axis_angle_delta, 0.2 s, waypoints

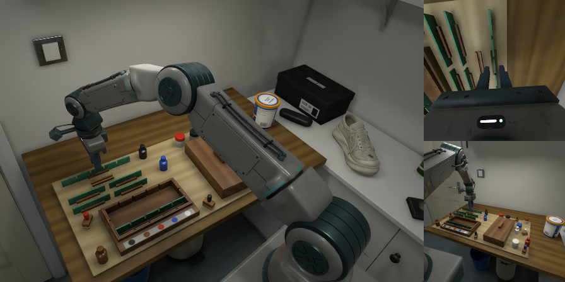R 714 134 62, 0 0 -100, 99 -11 0, 20. Base. Camera -8 389 787, 52 -55 -65, -67 -74 9

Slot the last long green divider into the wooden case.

position: 0.1 0.0 0.0; rotation: 0.09 -0.99 -0.10 0.3
base: 0.0 0.0 0.0
